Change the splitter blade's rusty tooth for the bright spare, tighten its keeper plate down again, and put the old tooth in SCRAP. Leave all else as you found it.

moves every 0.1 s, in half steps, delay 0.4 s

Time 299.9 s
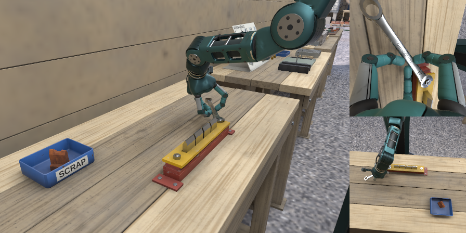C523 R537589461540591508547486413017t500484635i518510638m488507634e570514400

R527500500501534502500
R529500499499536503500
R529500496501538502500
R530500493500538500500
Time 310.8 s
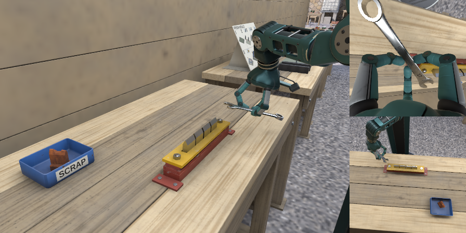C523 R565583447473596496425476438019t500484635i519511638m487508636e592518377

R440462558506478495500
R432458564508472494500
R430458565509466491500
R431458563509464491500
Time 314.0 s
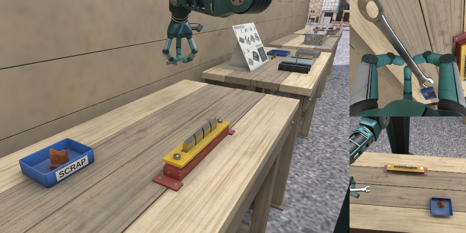C523 R509556501501600500504500400019t500484635i519511638m487508636e550499432

R500540500e500542500
R499538498e500542500
R499538498e500542500
R502540499e500542500
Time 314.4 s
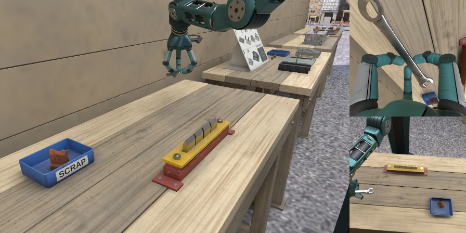C523 R509566501501600500504500400019t500484635i519511638m487508636e550508432

R502542499e500542500
R500542500e500542500
R500542500e500542500
R500540500e500542500
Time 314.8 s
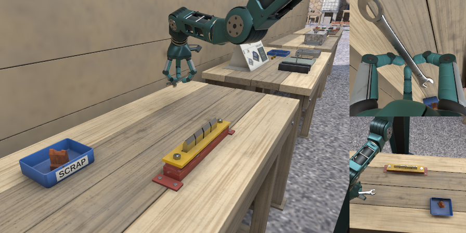C523 R509575501501600500504500400019t500484635i519511638m487508636e550517432

R500536500e500542500
R500528500e500542500
R500516500e500530500
hold
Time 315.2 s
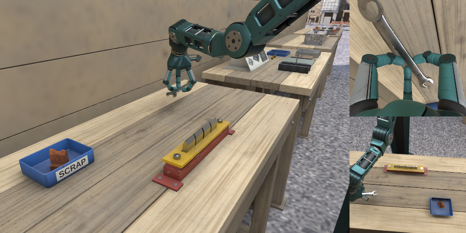C523 R509584501501600500504500400019t500484635i519511638m487508636e550526432

hold
hold
hold
hold
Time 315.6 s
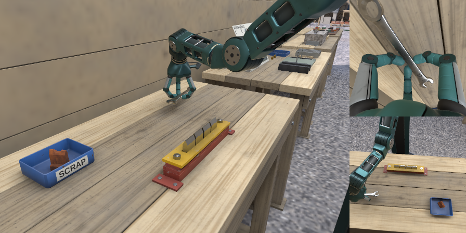C523 R509591501501600500504500400019t500484635i519511638m487508636e550535432

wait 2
R503512501
R505526504500502500500
R505532506
R502532504
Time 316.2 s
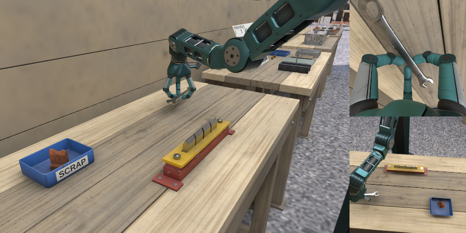C523 R509590501501600500504500400019t500484635i519511638m487508636e550534432

R501530502
R500524500
R500516500
R500512500t500501499i491495495
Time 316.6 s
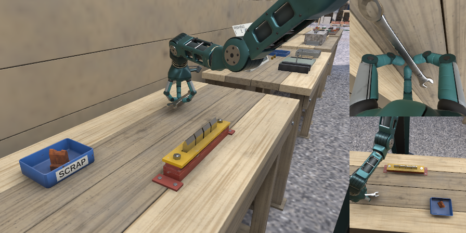C523 R509595502501600500503500400019t500484635i519511638m487508636e550534432

Rt500499500i494497496m501499498
R500502500t500494501i500500498m495503500
Rt500490502i504502499m491505500
Rt500491502i504503500m491505501
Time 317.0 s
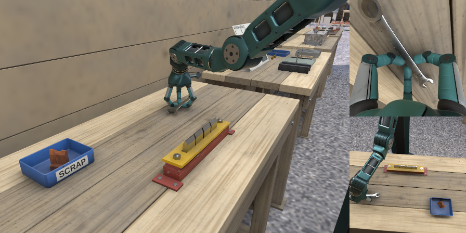C523 R509600502501600500503500400019t500484635i519511638m487508636e550533433

Rt500493501i504503500m493504500
Ri502501500m497502500
Rt500497500
hold
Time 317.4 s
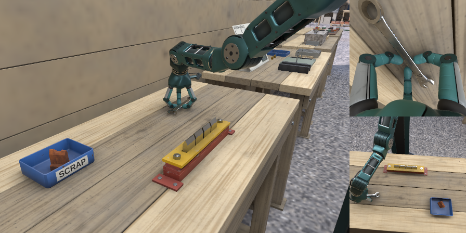C523 R509601502501600500503500400027t500478636i520511636m482510636e550533433

Rm501500500
hold
Rt500500501
Rt500501500
R500498500t500500501
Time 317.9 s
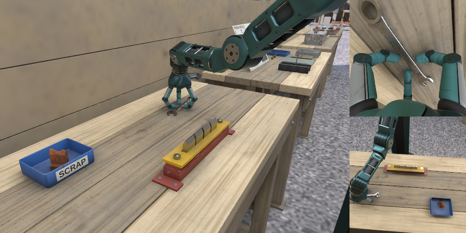C523 R510601502501600500503500400038t500471636i523513636m477513636e550533433

R499480498501500502500t500496505i504503505m495503505
R501458497504500503500t500484513i515508512m485508512
R506442490510500506500t500477514i523513515m477513515
R513432482517500511500t500479509
R518426473524500517500t500488504i512507505m488507505
R521422467531500520500
R524420463534500523500i502501500
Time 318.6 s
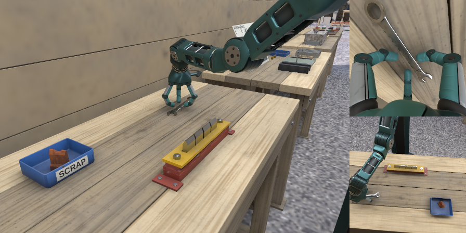C523 R509597502499600501503501400050t500466643i528516642m472516642e551535432

R525420465534500523500
R524422467534500523500
R520430469531500520500
R518440473527500518500
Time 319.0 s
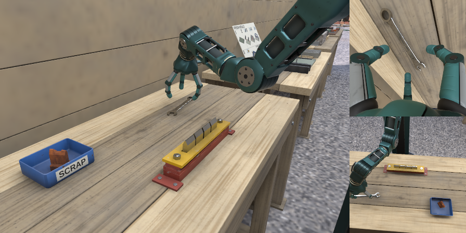C523 R512581497488598519502519402093t500445653i547527653m453527652e559547420

R514448479523500515500
R511458483518500513500
R509466486514500511500
R506476490511500508500
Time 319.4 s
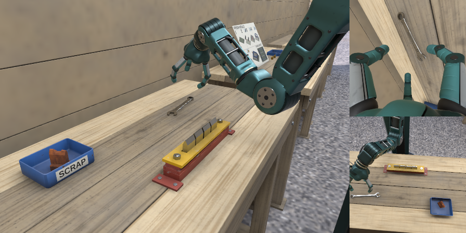C523 R517565491473587541497542409094t500445653i548528652m452528653e569555407

hold
hold
hold
hold
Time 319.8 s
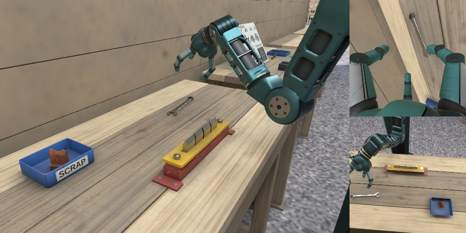C523 R519555487465577553492555417094t500445653i548528652m452528653e574558401

hold
hold
hold
hold
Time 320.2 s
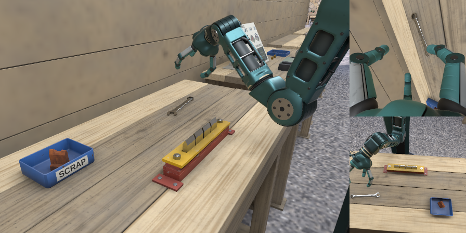C523 R520553487463575555491556418094t500445653i548528652m452528653e575558400

hold
hold
hold
hold
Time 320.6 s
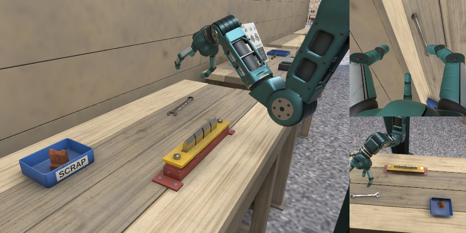C523 R520553487463575555491556418094t500445653i548528652m452528653e574558400

hold
hold
hold
hold
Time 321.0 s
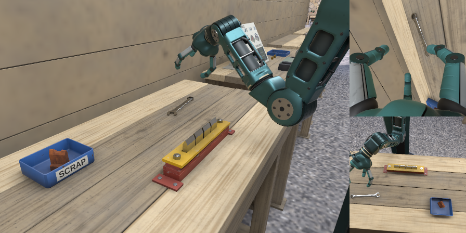C523 R520553487463575555491556418094t500445653i548528652m452528653e574558400

done
